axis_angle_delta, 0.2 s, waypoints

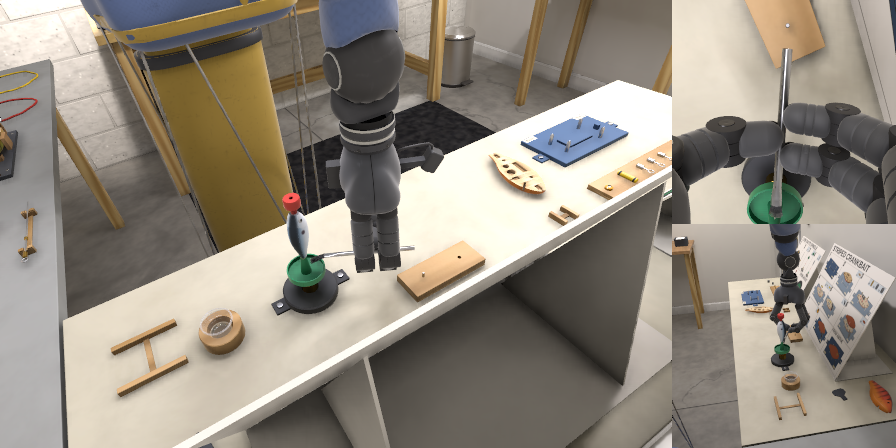R 699 4 77, 0 0 -100, 89 -45 0, 0, tips 0 -12 159, 15 9 160, -15 8 160. Base. Camera 1037 -197 484, -68 30 -66, 48 87 -10

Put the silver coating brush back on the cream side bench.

position: -1.6 0.4 1.3; rotation: 0.00 0.00 1.00 9.0; gripper: 0.0; thumb: 0.0 0.6 -0.3; index: 0.0 -0.7 -0.5; middle: 0.0 -1.0 -0.8
base: 0.0 0.0 0.0
